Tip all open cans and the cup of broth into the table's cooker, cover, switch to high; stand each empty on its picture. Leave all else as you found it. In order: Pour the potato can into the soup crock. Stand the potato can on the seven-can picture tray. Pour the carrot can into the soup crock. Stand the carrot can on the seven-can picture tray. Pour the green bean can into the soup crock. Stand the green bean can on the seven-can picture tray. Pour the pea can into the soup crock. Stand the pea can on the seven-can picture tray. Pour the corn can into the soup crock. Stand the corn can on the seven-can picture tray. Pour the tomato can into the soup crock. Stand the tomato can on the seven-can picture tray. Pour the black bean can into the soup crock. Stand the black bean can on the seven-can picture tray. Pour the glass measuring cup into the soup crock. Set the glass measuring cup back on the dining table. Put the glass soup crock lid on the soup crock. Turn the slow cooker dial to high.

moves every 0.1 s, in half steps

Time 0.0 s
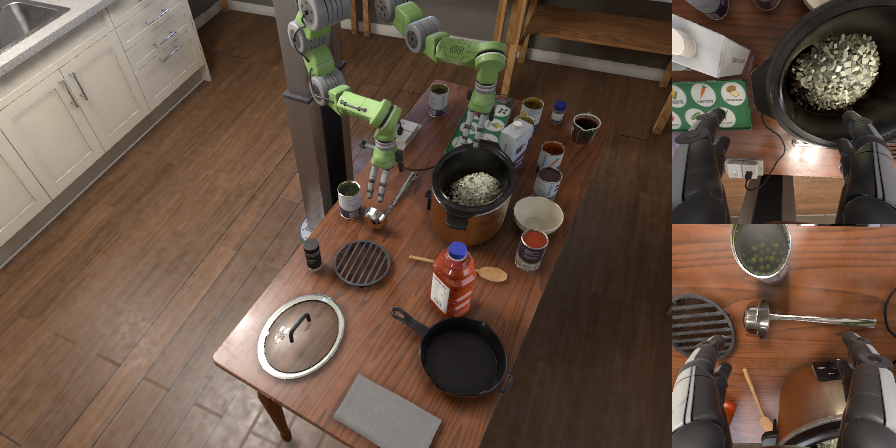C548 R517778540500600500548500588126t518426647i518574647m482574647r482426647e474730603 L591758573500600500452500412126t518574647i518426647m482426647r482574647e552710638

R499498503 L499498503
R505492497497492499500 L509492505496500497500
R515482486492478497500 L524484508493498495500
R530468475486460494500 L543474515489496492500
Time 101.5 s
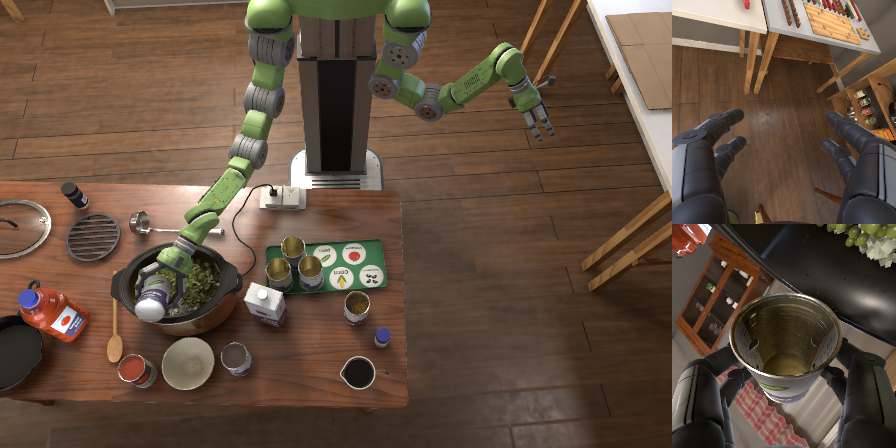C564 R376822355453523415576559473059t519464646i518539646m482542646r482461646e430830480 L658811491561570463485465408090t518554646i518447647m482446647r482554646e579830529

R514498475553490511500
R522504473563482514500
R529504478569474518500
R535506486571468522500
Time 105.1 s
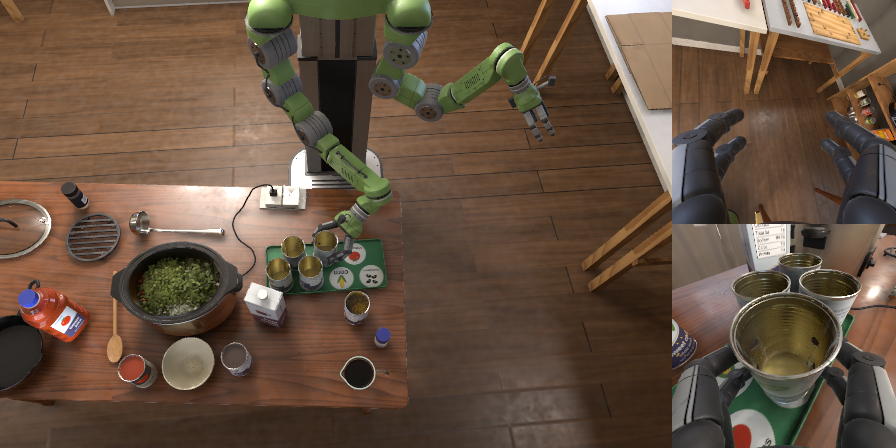C564 R490870412434549443435500576059t519464646i518539646m482542646r482461646e480835505 L658811491561570463485465408090t518554646i518447647m482446647r482554646e579830529

R498518500
R498516502
R498508502
hold
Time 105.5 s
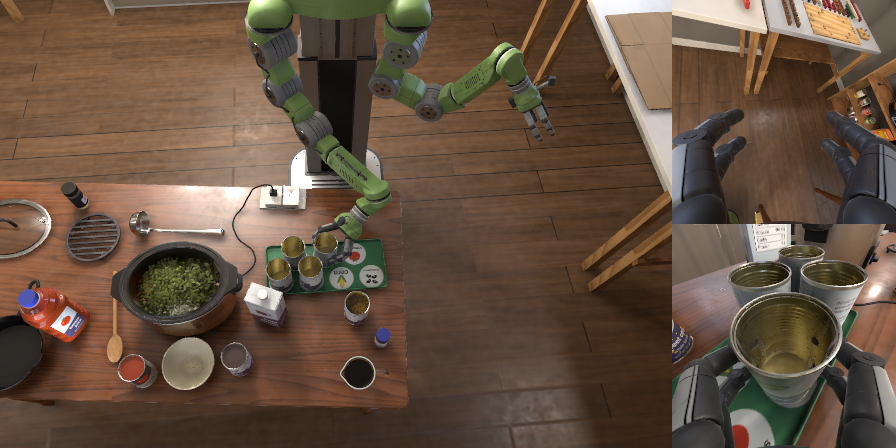C564 R490872411434549443435500576059t519464646i518539646m482543646r482461646e480836505 L658811491561570463485465408090t518554646i518447647m482446647r482554646e579830529

hold
hold
Rt500510499i500485498m500484499r500515499
Rt500501500i500498500m500498500r500501500
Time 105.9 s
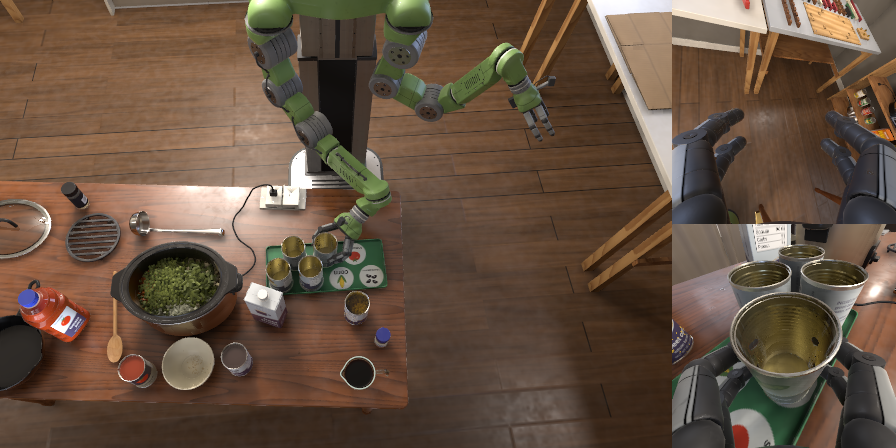C564 R490872411434550443434500576060t519464646i518539647m482543647r482461646e480836505 L658811491561570463485465408090t518554646i518447647m482446647r482554646e579830529

Rt500499500i500501500m500501500r500499500
Rt500499500i500501500m500501500r500499500
Rt500499500i500501500m500501500r500499500
Rt500498500i500502500m500502500r500498500
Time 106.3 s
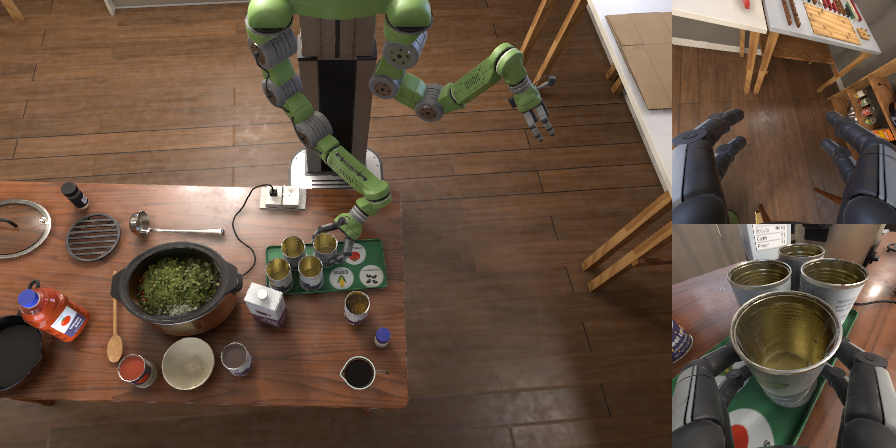C564 R490873411434550443434500576065t519461646i518542647m482545647r482459646e480836505 L658811491561570463485465408090t518554646i518447647m482446647r482554646e579830529

Rt500490500i500507500m500508500r500492500
Rt500483500i500514500m500512500r500487500
Rt500488500i500510500m500509500r500490500
Rm500503500
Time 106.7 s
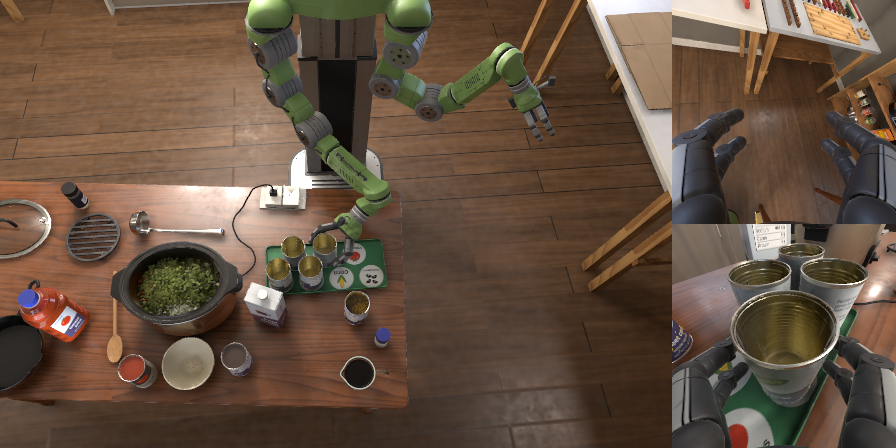C564 R490873411434549443434500576091t519447646i518553647m482555647r482447646e480836505 L658811491561570463485465408090t518554646i518447647m482446647r482554646e579830529

Rm500498500
Rm500498500
R502494504
R507486508
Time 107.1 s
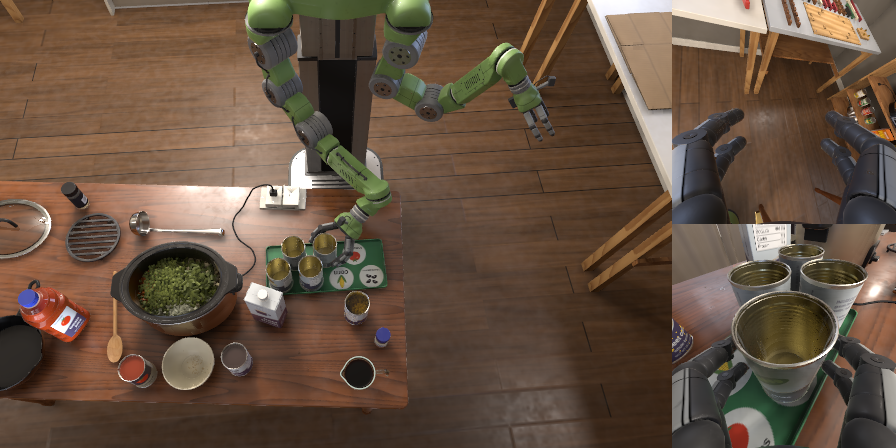C564 R490872412434549443434500576091t519447646i518554647m482554647r482447646e480836505 L658811491561570463485465408090t518554646i518447647m482446647r482554646e579830529

R517470517
R530450530
R540426537500496500500
R542402533500484500500
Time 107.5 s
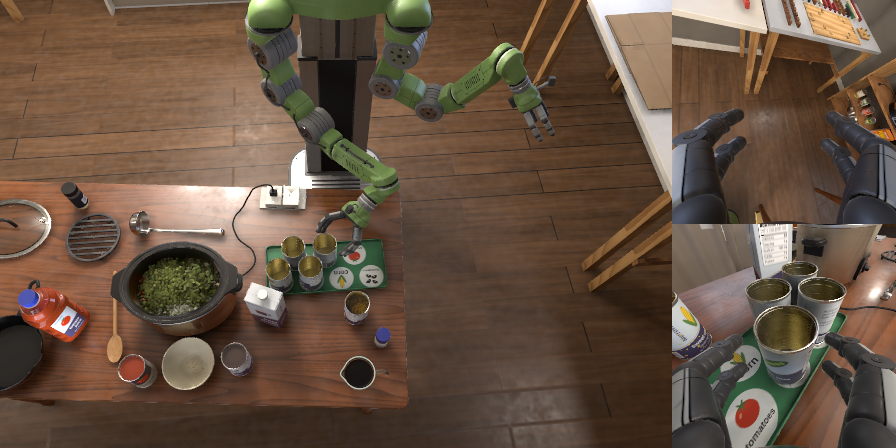C564 R497860417436550441432500574091t519446646i518554647m482554647r482447646e482833507 L658811491561570463485465408090t518554646i518447647m482446647r482554646e579830529

R539390516500472500500e495474524 Le502500500
R537392490500460500500
R537410458500454500500
R534440430500450500500
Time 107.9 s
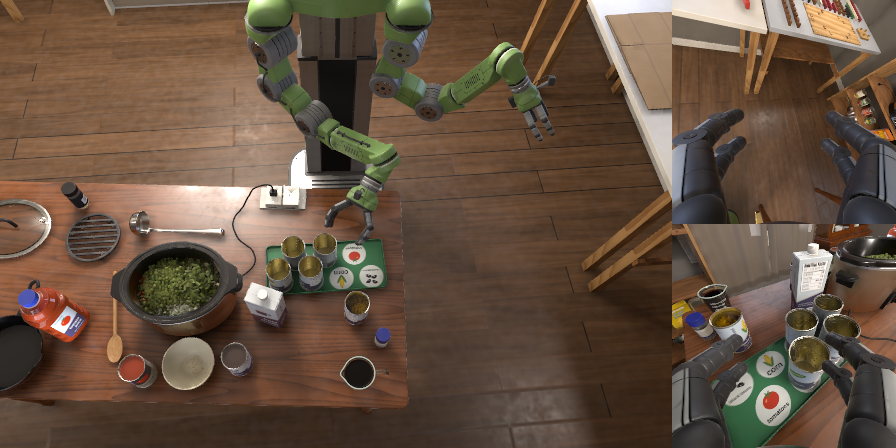C564 R506841412455550426414500551091t519446646i518554647m482554647r482447646e480829511 L658811491561570463485465408090t518554646i518447647m482446647r482554646e579830529

R532470408500446500500
R526502397500444500500
R520528399500446498500
R514550407498452498500
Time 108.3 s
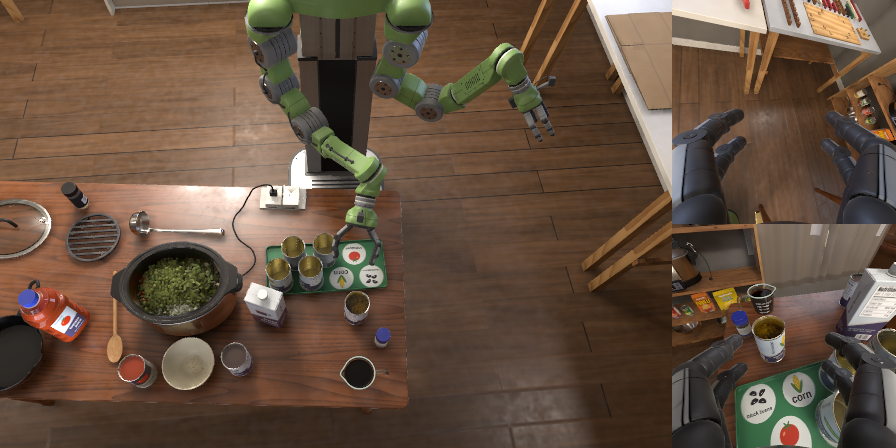C564 R512842391485551415402499517091t519446646i518554647m482554647r482447646e477830505 L658811491561570463485465408090t518554646i518447647m482446647r482554646e579830529

R509562424498460498500
R503564450498470498500
R499548476498482498500
R498528494500490498500
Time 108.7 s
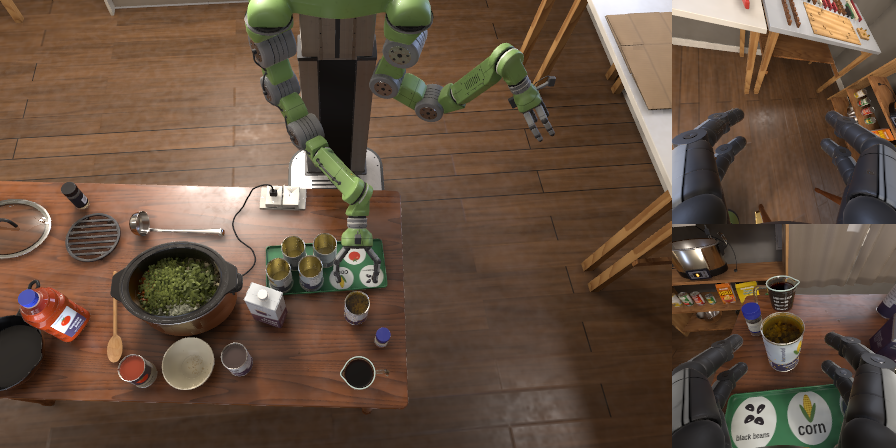C564 R514853382500550414400499500091t519446646i518554647m482554647r482447646e474833501 L658811491561570463485465408090t518554646i518447647m482446647r482554646e579830529

R498508502500496498500
hold
R498500502
R498508494
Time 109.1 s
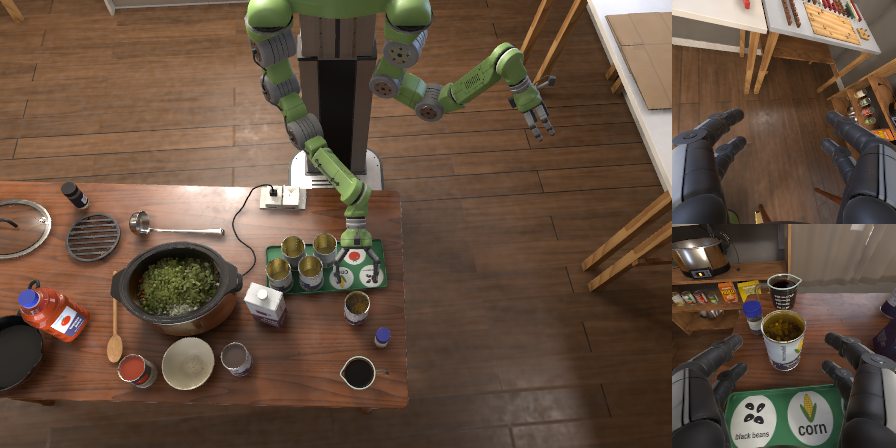C564 R514854382501551414400500499091t519446646i518554647m482554647r482447646e473833501 L658811491561570463485465408090t518554646i518447647m482446647r482554646e579830529

R499524480
R500540464
R501554452
R499558450498500500500
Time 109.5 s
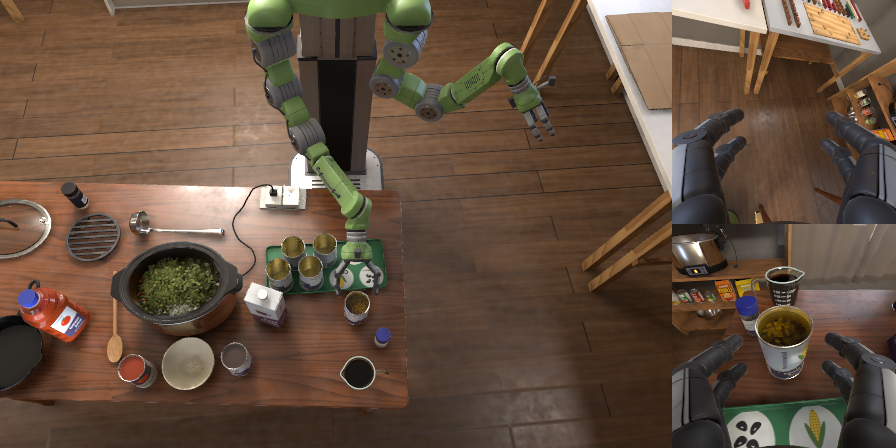C564 R514863374501551414400500499091t519446646i518554647m482554647r482447646e475832496 L658811491561570463485465408090t518554646i518447647m482446647r482554646e579830529

R499554456
R500542466
R500530474
R497522482
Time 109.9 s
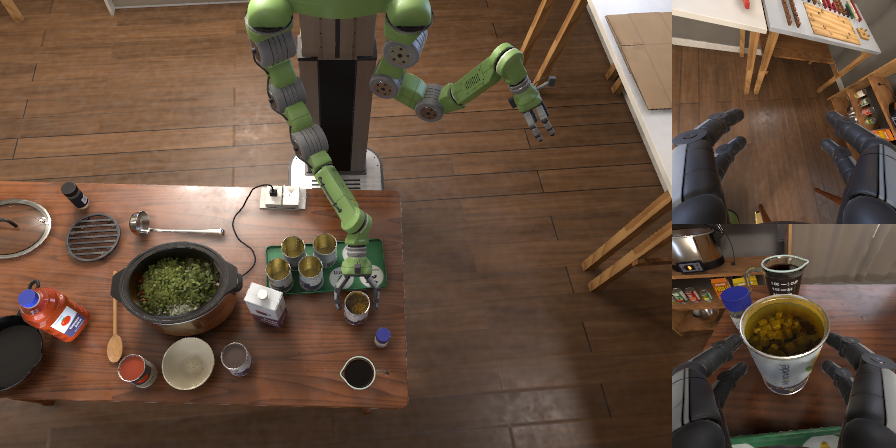C564 R514872366501550413400500499091t519446646i518554647m482554647r482447646e478830489 L658811491561570463485465408090t518554646i518447647m482446647r482554646e579830529

R497516486
R499510492
hold
R498500502
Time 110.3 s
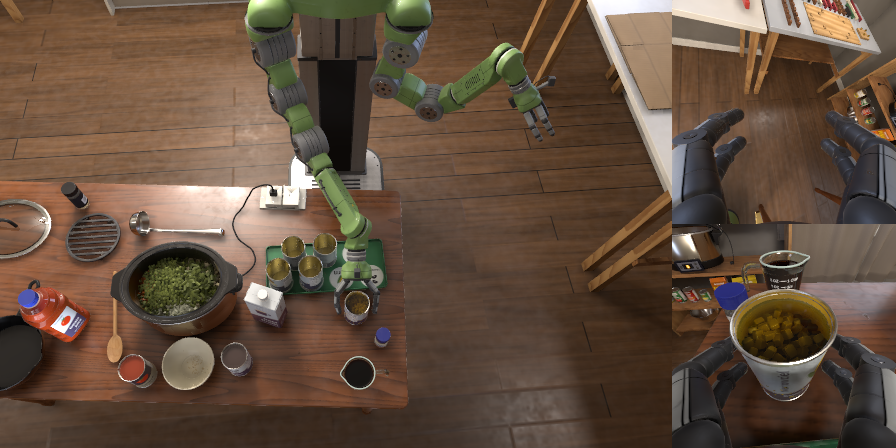C564 R514874365501550413400500499091t519446646i518554647m482554647r482447646e478829486 L658811491561570463485465408090t518554646i518447647m482446647r482554646e579830529

hold
hold
Rt500505500i500495500m500495500r500506500
hold
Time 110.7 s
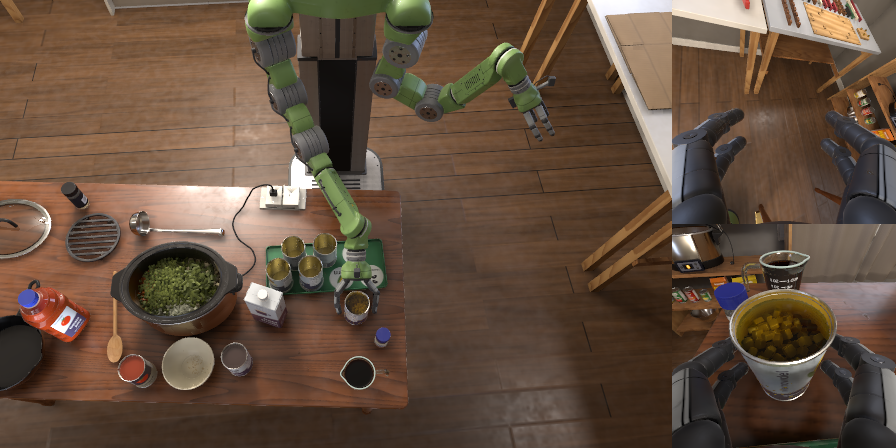C564 R514874365501550413400500499087t519449646i518552647m482551647r482449646e478829486 L658811491561570463485465408090t518554646i518447647m482446647r482554646e579830529

Ri500495500m500495500r500506500
Rt500502500i500495500m500495500r500506500
Ri500495500m500495500r500506500
Rt500502500i500495500m500495500r500506500
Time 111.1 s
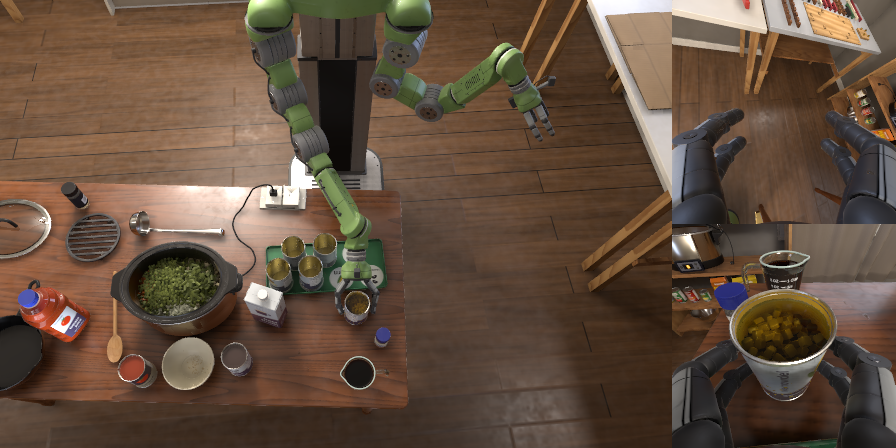C564 R514874365501550413400500499079t519452646i518546647m482546647r482456646e478829486 L658811491561570463485465408090t518554646i518447647m482446647r482554646e579830529

Rt500503500i500495500m500495500r500505500
Rt500504500i500495500m500495500r500505500
Rt500504500i500495500m500499500r500500501
Rt500505500i500499500m500501500
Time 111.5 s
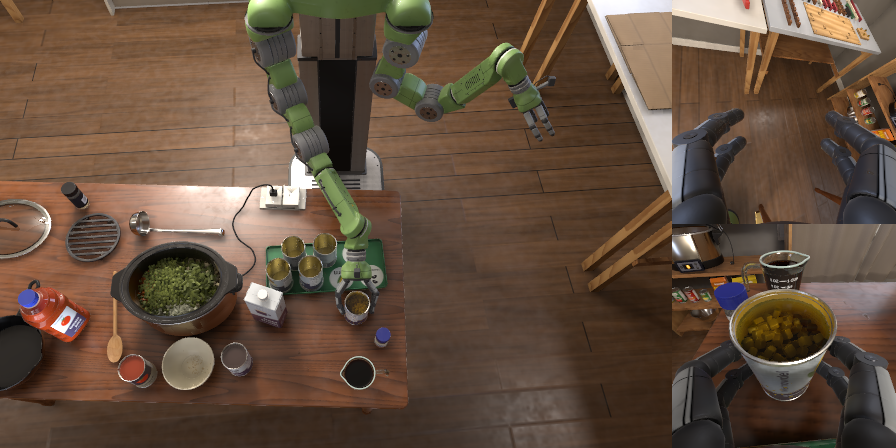C564 R514874365501550413400500499069t519456646i518542647m482543647r482457647e478829486 L658811491561570463485465408090t518554646i518447647m482446647r482554646e579830529

Rt500505500i500501500m500501500
Rt500505500i500501500
Rt500502500i500495500m500496500r500504499
Rt500508499i500485498m500486498r500513498
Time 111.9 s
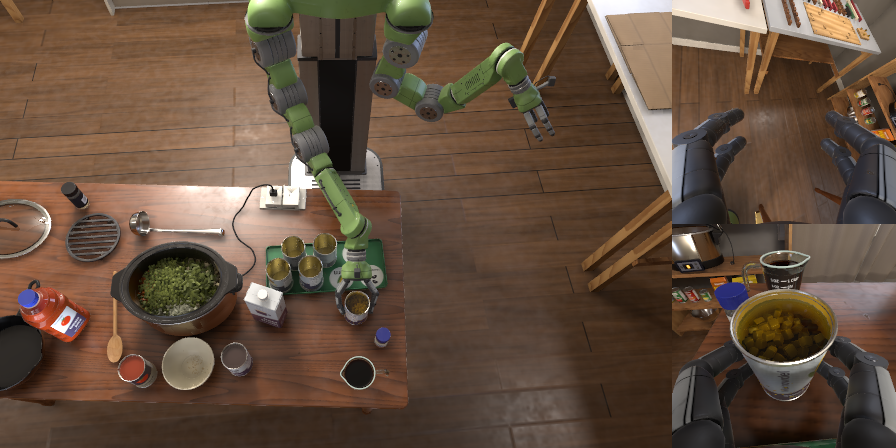C564 R514874365501550413400500499066t519460646i518542647m482543647r482459647e478829486 L658811491561570463485465408090t518554646i518447647m482446647r482554646e579830529

Rt500515498i500476496m500476496r500522496
Rt500517497i500474495m500475496r500524496
R498492502i500476495
R500480502
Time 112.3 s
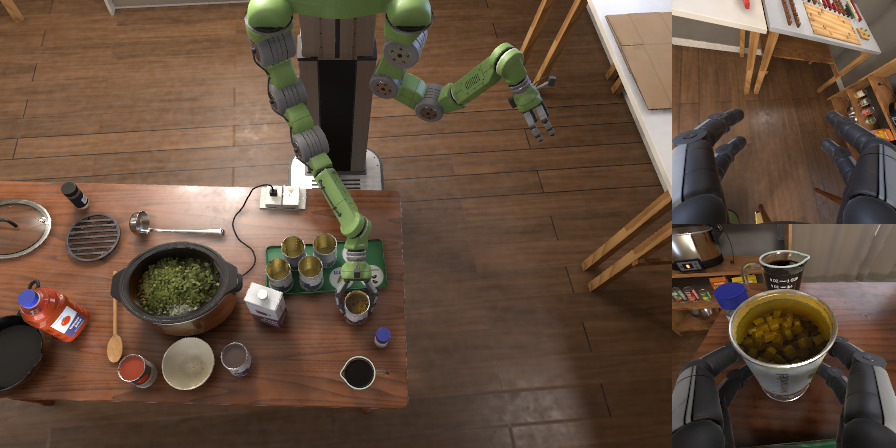C564 R514874364501550414400500499062t519461646i518539646m482541646r482459646e478829486 L658811491561570463485465408090t518554646i518447647m482446647r482554646e579830529

R500458502
R500428502
R496404502t500518497i500473495m500473495r500526495
R494390504498502500500
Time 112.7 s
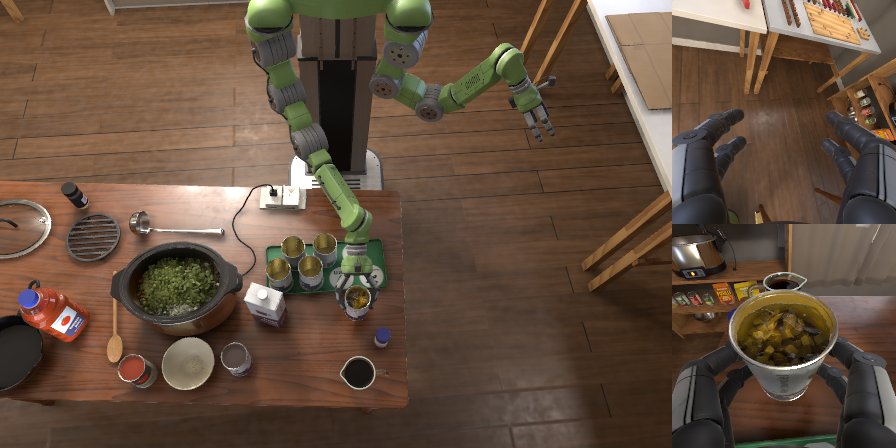C564 R514862365501550414400500499062t519461646i518539646m482541646r482460646e478827488 L658811491561570463485465407090t518554646i518447647m482446647r482554646e579830529

R486384503498504498500
R474386504500508500500
R456392505500510500500
R441398506500510500500
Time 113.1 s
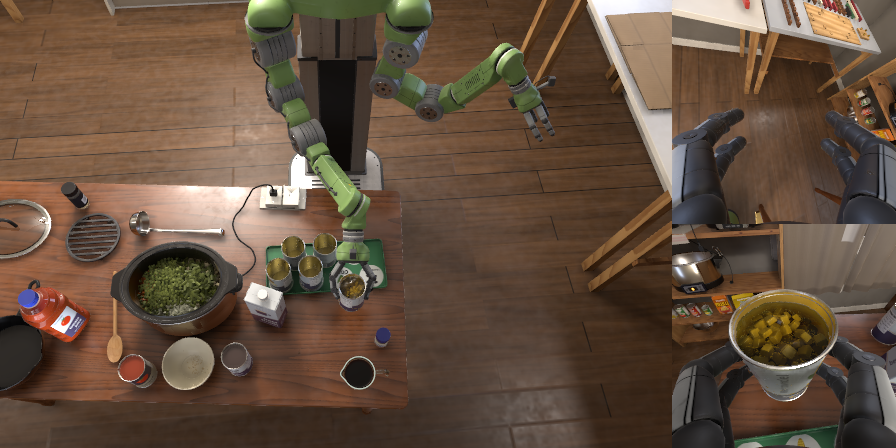C564 R508838365497550413400500504062t519461646i518539647m482541646r482460646e477822488 L658811491561570463485465407090t518554646i518447647m482446647r482554646e579830529

R427408508500510500500
R415418509500512500500
R407428510500514500500
R401438512498514500500
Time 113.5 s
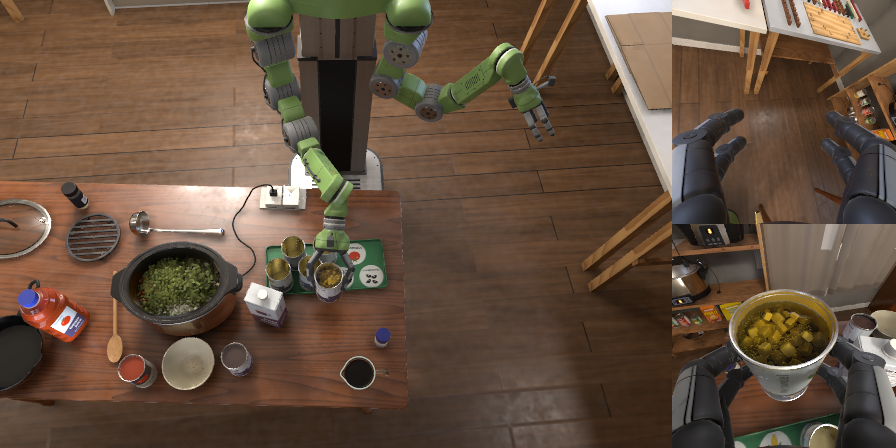C564 R491823367490550414401501512062t519461646i518539647m482541646r482460646e471819488 L658811491561570463485465408090t518554646i518447647m482446647r482554646e579830529

R395448512500514500500
R391456511500514500500
R389462511500516502500
R389470513500516502500
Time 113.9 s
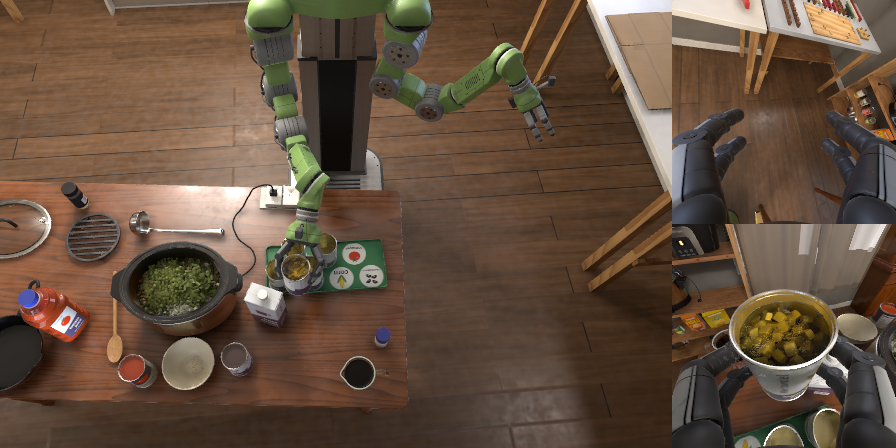C564 R469815370482550415402500521062t519461646i518539647m482541646r482460646e464818489 L658811491561570463485465408090t518554646i518447647m482446647r482554646e579830529

R387474513500516500500
R387480513500514500500
R387486513500514500500
R387490515500514500500
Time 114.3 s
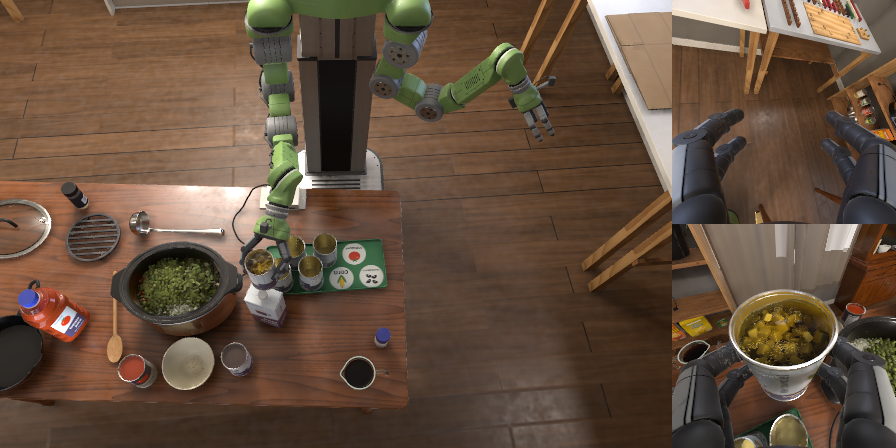C564 R446812372474550417405501530062t519461646i518539647m482541646r482460646e457819490 L658811491561570463485465408090t518554646i518447647m482446647r482554646e579830529

R387492515498514500500
R389496513498514500500
R389502513500514502500
R389506515500514500500
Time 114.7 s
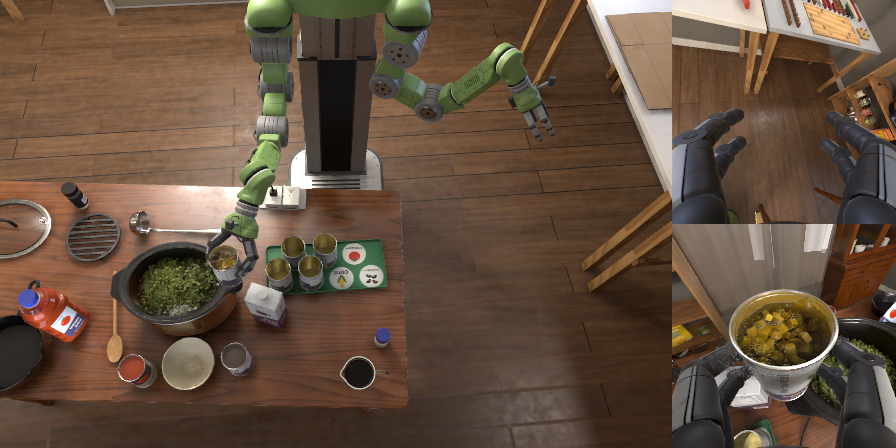C564 R423812375466550420408500539062t519461646i518539647m482541646r482460646e449819491 L658811491561570463485465408090t518554646i518447647m482446647r482554646e579830529

R389510515500512500500
R391514513500512500500
R395520514500510502500
R399528514500508500500
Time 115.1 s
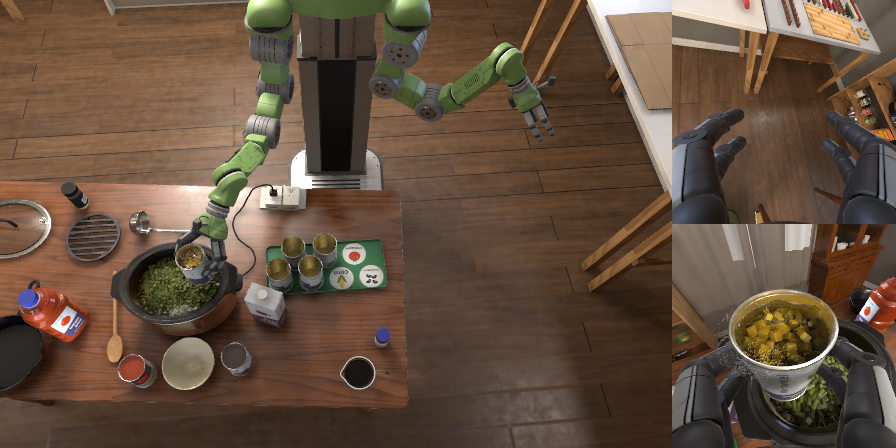C564 R401817377461550423411500546062t519461646i518539647m482541646r482460646e442821492 L658811491561570463485465408090t518554646i518447647m482446647r482554646e579830529

R415532513500506500500
R441534510498506500500
R468530506
R488514505
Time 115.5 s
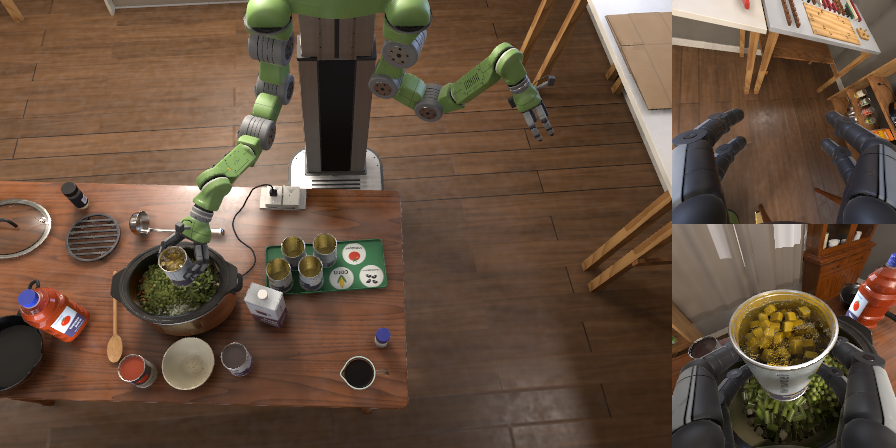C564 R390824378459550424412501548062t519461646i518539647m482541646r482460646e437824493 L657811491561570463485465408090t518554646i518447647m482446647r482554646e579830529

hold
hold
hold
hold
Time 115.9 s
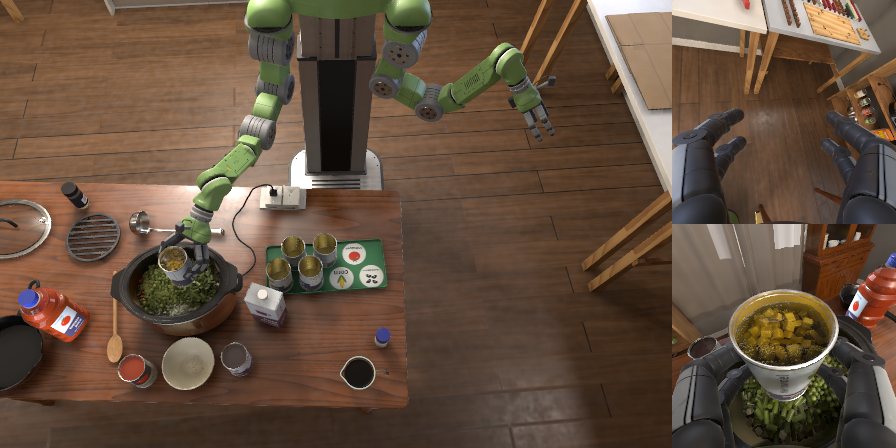C564 R390824379458550424412501548062t519461646i518539647m482541646r482460646e437824494 L658811491561570463485465408090t518554646i518447647m482446647r482554646e579830529

R502494502
hold
hold
hold
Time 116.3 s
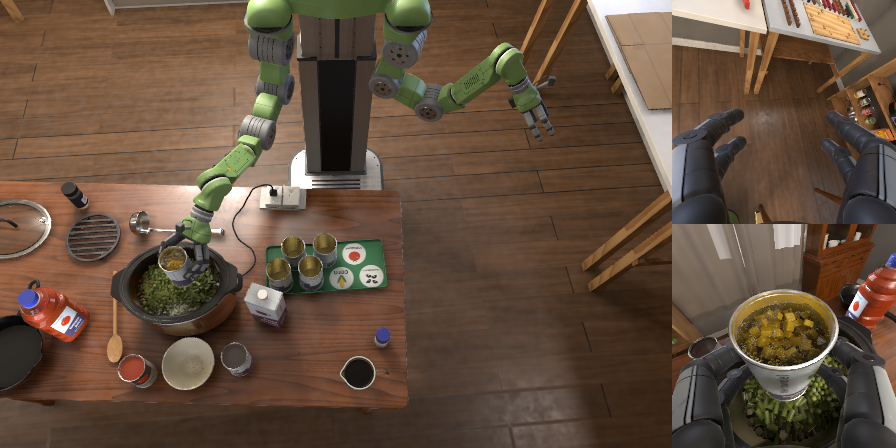C564 R390823379458550424412501548062t519461646i518539647m482541646r482460646e437824494 L658811491561570463485465408090t518554646i518447647m482446647r482554646e579830529

hold
hold
R508494502505506490500
R516492503507512476500
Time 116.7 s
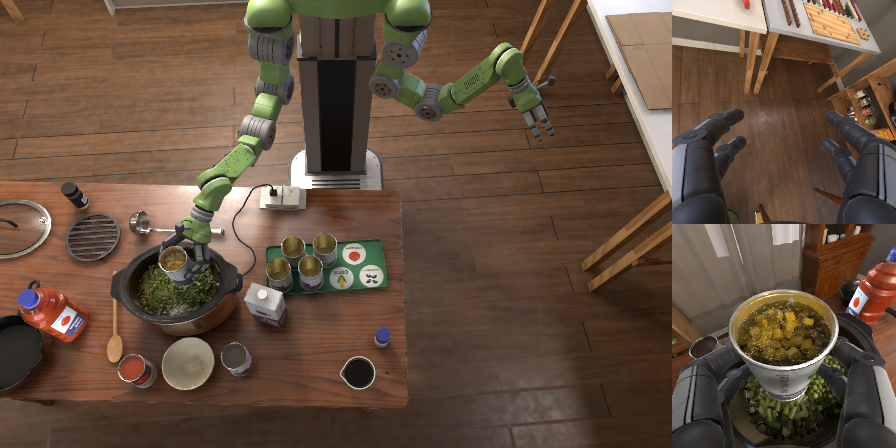C564 R391823379459553426414504551062t519461646i518539647m482541646r482460646e437823493 L658811491561570463485465408090t518554646i518447647m482446647r482554646e579830529

R522488499508520464500
R526490496509526456500
R529490490507530454500
R529492486505532454500
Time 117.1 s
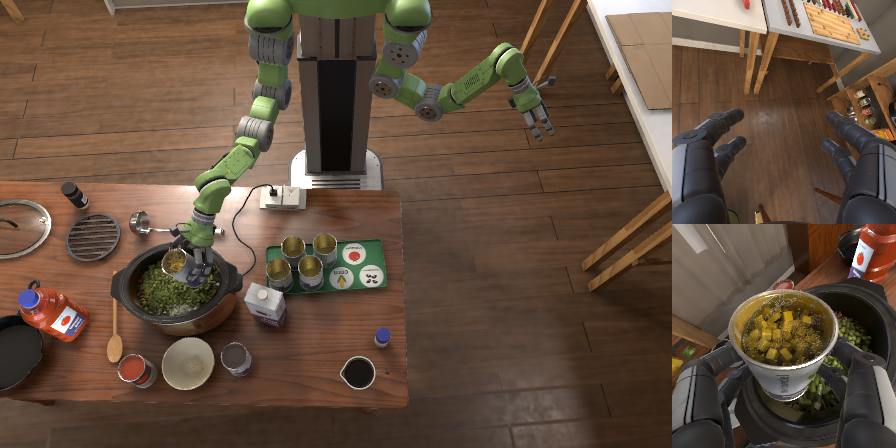C564 R396823377464568436429525566062t519461646i518539647m482541646r482460646e437815485 L658811491561570463485465408090t518554646i518447647m482446647r482554646e579830529

R527492484503534458500
R523490481500536462500
R519492479496536466500
R518494475494536468500
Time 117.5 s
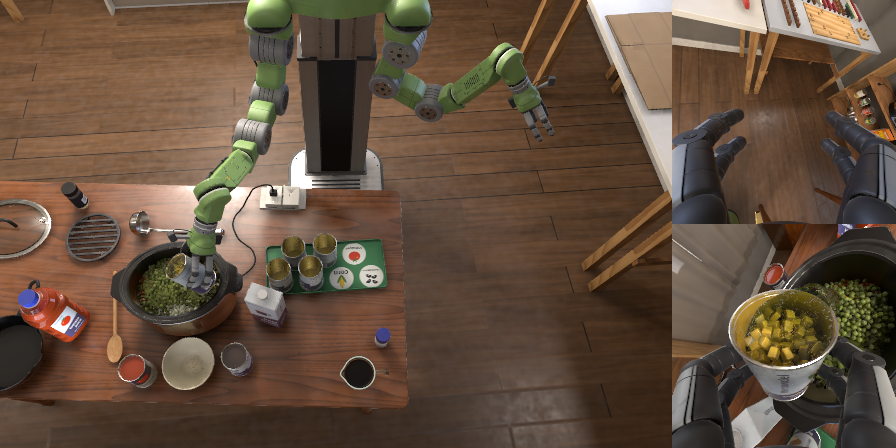C564 R401822372469576444458542580062t519462646i518539647m482541646r482460646e437806477 L658811491561570463485465408090t518554646i518447647m482446647r482554646e579830529

R512496475494534470500
R508496474492532473500
R504496474490534475500
R502496474490534475500
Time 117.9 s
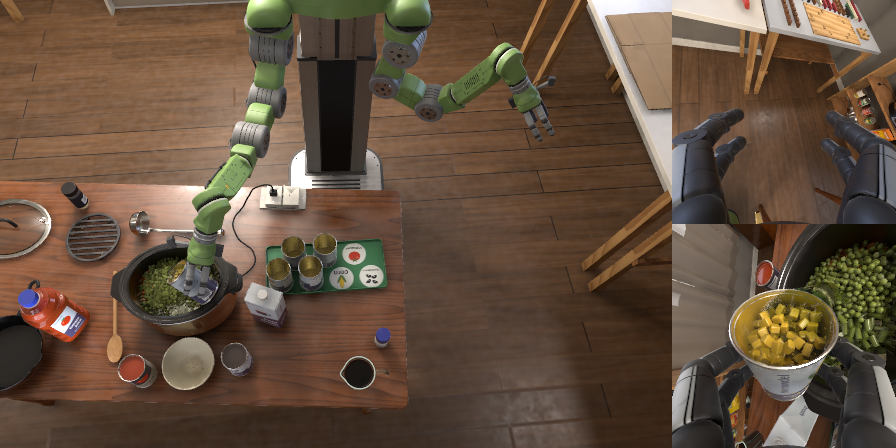C564 R402823366470579447487552584062t519462646i518540647m482542646r482460646e436801471 L658811491561570463485465408090t518554646i518447647m482446647r482554646e579830529

R500496474488534475500
R496498474485532477500
R494500474483532479500
R490500473483534479500
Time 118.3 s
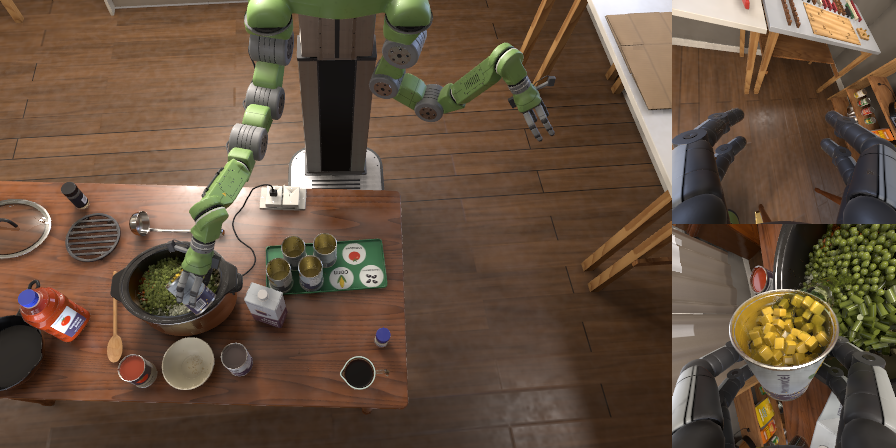C564 R401823360470579446516560578062t519462646i518540647m482542646r482460646e435798466 L658811491561570463485465408090t518554646i518447647m482446647r482554646e579830529

R490500475481534479500
R487500477479532481500
R483502479477530481500
R481500481477530483500
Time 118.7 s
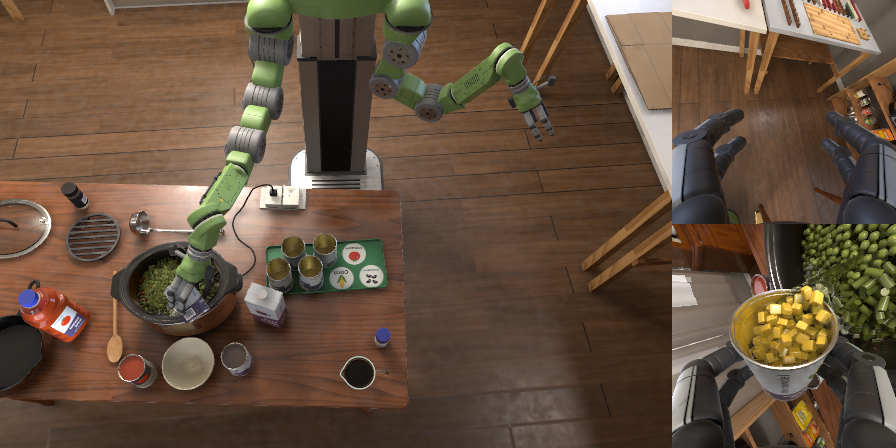C564 R398824354468575442542566562062t519462646i518540647m482542646r482460646e435797464 L658811491561570463485465408090t518554646i518447647m482446647r482554646e579830529

R479502485475530482500
R479504487471530482500
R479502491469528484500
R480500495469524484500
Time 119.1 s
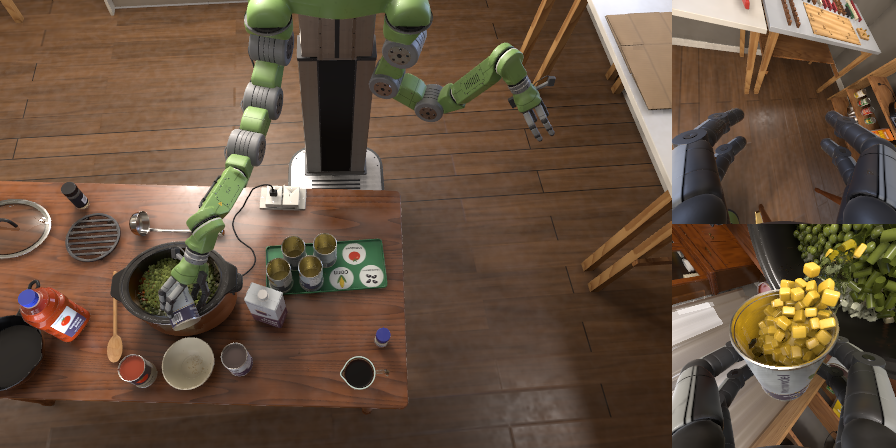C564 R394825351464567435561570538062t519462646i518540647m482542646r482460646e434802464 L658811491561570463485465408090t518554646i518447647m482446647r482554646e579830529

R480500499467522486500
R478498503465522486500
R480494507463520488500
R479490511463518488500
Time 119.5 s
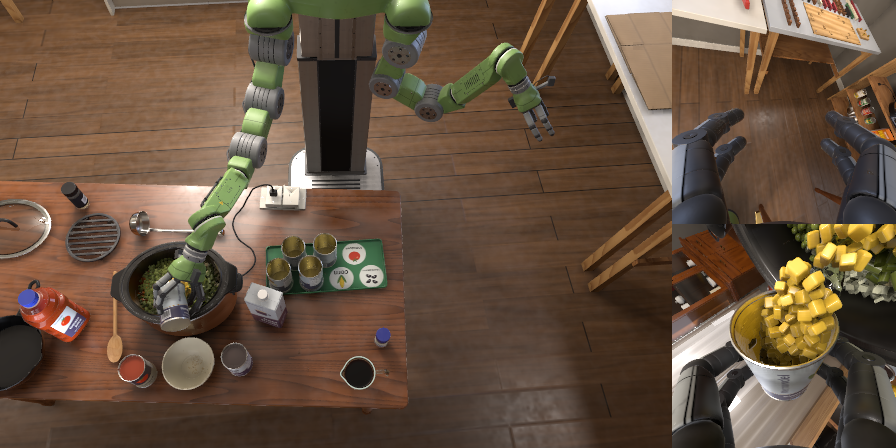C564 R389824351459553425571570511062t519462646i518540647m482542646r482460646e433811469 L658811491561570463485465408090t518554646i518447647m482446647r482554646e579830529

R481490517461518490500
R483490521457516489500
R487494523455512489500
R489496523456510491500
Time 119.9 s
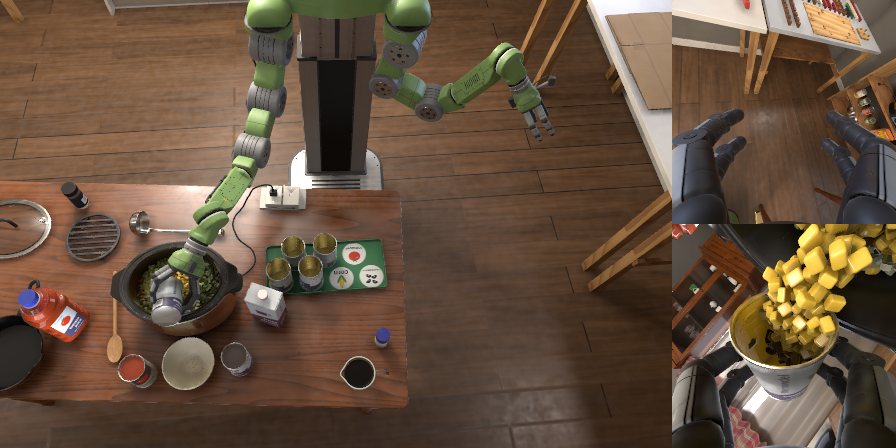C564 R386822354455535418576564486062t519462646i518540647m482542646r482460646e434823476 L658811491561570463485465408090t518554646i518447647m482446647r482554646e579830529

R491498521460508494500
R493500520468506494500
R495500512482502497500
hold
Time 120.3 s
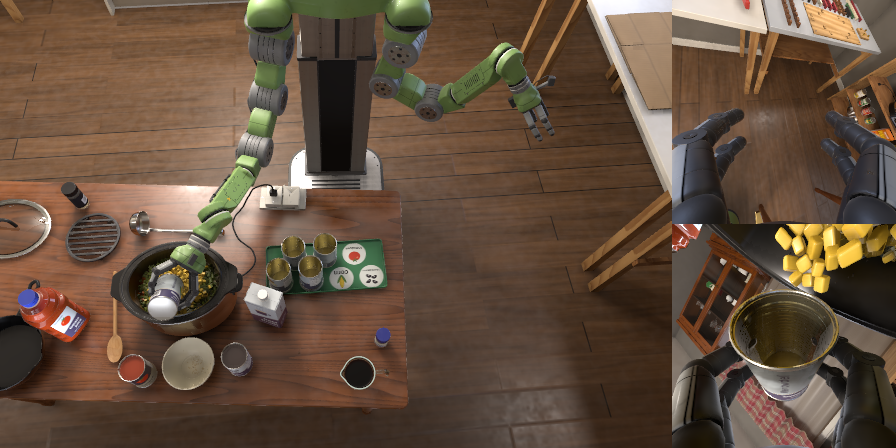C564 R385822357453518414577556469062t519462646i518539647m482541646r482460646e435831482 L658811491561570463485465408090t518554646i518447647m482446647r482554646e579830529

R500500502498500500500
hold
hold
hold
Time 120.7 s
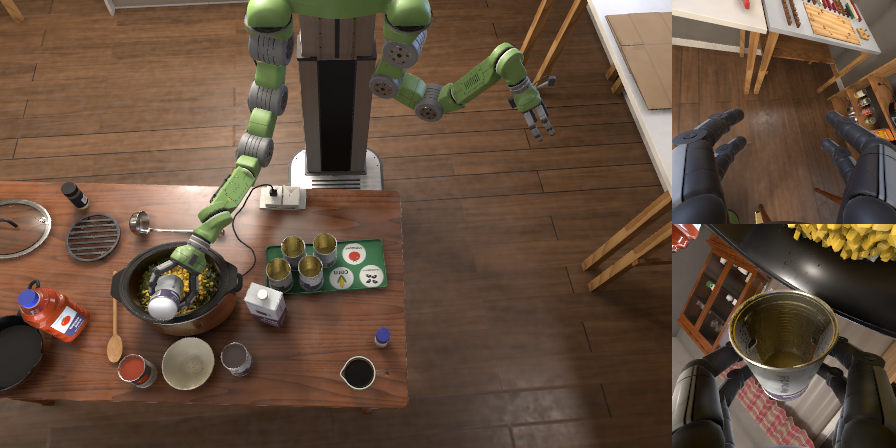C564 R385822357453518414577556469062t519462646i518539647m482541646r482460646e435831482 L658811491561570463485465408090t518554646i518447647m482446647r482554646e579830529

hold
hold
R498500502
hold
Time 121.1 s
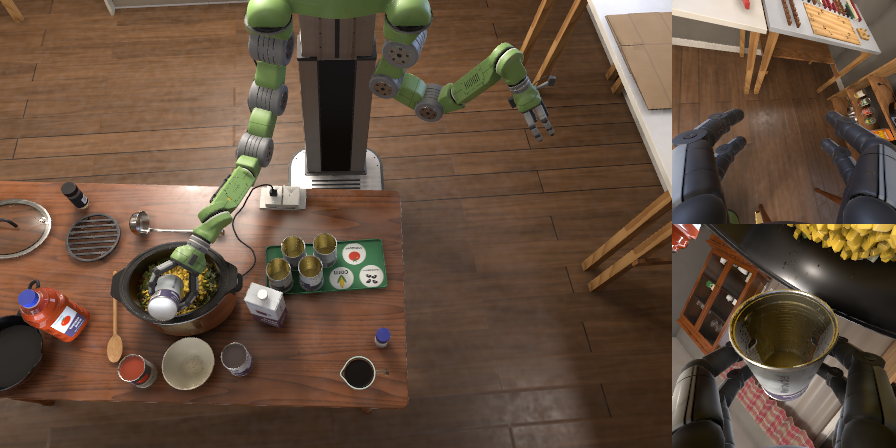C564 R385822357453518414577556469062t519462646i518539647m482541646r482460646e435831482 L658811491561570463485465408090t518554646i518447647m482446647r482554646e579830529

hold
R498498502
hold
hold
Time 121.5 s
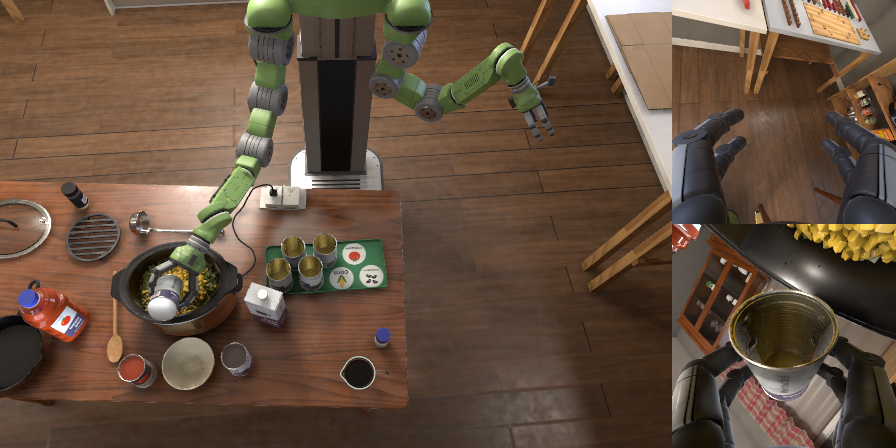C564 R384822357453518414577556469062t519462646i518539647m482541646r482460646e435831482 L658811491561570463485465408090t518554646i518447647m482446647r482554646e579830529

hold
R504498494516498503500
R507498484536494508500
R514500475553488513500
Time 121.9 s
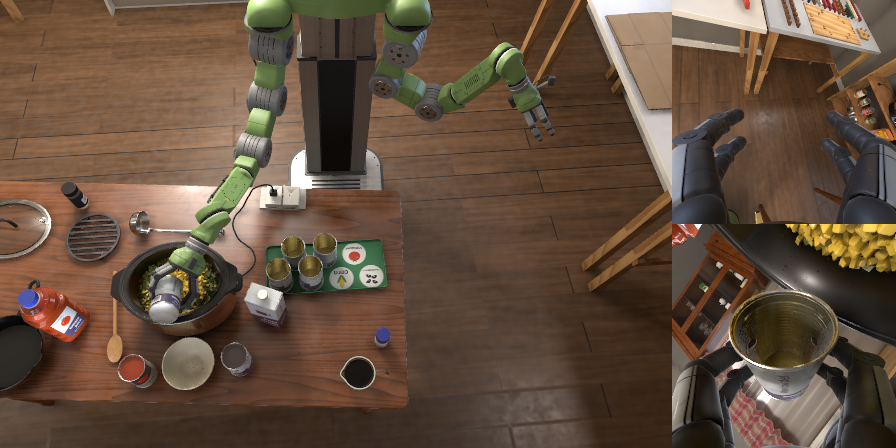C564 R385823354454530416576562481062t519462646i518539647m482541646r482460646e434828479 L658811491561570463485465408090t518554646i518447647m482446647r482554646e579830529

R522506473565484516500
R529506478569476520500
R535502486569468522500
R540498502567460526500
